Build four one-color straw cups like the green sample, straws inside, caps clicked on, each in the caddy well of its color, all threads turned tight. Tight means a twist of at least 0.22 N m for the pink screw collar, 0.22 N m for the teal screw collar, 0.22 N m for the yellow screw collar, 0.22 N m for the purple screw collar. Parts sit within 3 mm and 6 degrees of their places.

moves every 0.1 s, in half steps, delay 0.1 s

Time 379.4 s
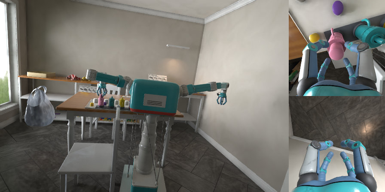C511 R735580680500600500532501595031t500478623i522500623m500522623r478500623e678531636 L397589667500600500579500561055t500534623i534500623m500466623r466500624e391532595

L440466506500524500500
L412508506500536500500
L402534508500540500500e496496519
L410550507501538502500e495494526
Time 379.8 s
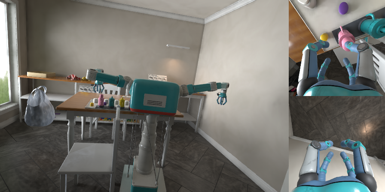C511 R735580680500600499532501595031t500478623i522500623m500522623r478500623e678531636 L382584669501600500590499544055t500534623i534500623m500466623r466500624e391532597

L438568507501526502500e496492523
L468582502501514502500e497486525
L487578501e499478526
L497564499e499478526
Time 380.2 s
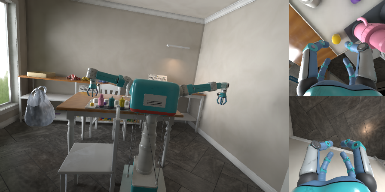C511 R735580680500600500532501595031t500478623i522500623m500522623r478500623e678531636 L370600670500600500596500528055t500534623i534500623m500466623r466500624e390528603

L502544499e499488520
L499528498e499492515
L499512498e499498509
hold
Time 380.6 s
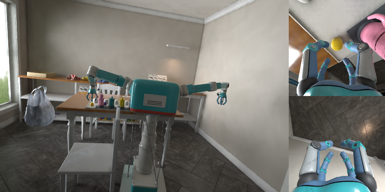C511 R735580680500600500532501595031t500478623i522500623m500522623r478500623e678531636 L370609670500600500596500528055t500534623i534500623m500466623r466500624e390526606

hold
hold
L502498499
hold
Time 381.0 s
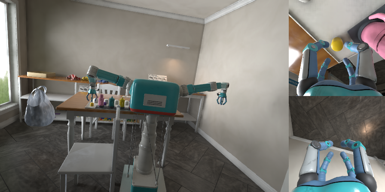C511 R735580680500600500532501595031t500478623i522500623m500522623r478500623e678531636 L370609670500600500596500528055t500534623i534500623m500466623r466500624e390526606

hold
hold
L501512502
L503526503
L503532503
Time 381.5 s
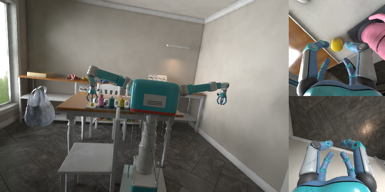C511 R735580680500600500532501595031t500478623i522500623m500522623r478500623e678531636 L371611670500600500596500528055t500534623i534500623m500466623r466500624e390526607

L500532500
L500528500
L500522500
L500512500
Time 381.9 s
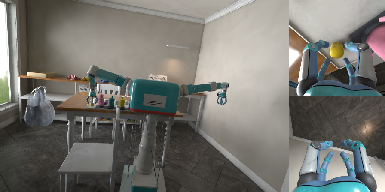C511 R735580680500600500532501595031t500478623i522500623m500522623r478500623e678531636 L371618671500600500596500528055t500534623i534500623m500466623r466500624e390526612

hold
hold
Lt500495500i496500500m500504500r505500500
Li495500500m500505500r506500500
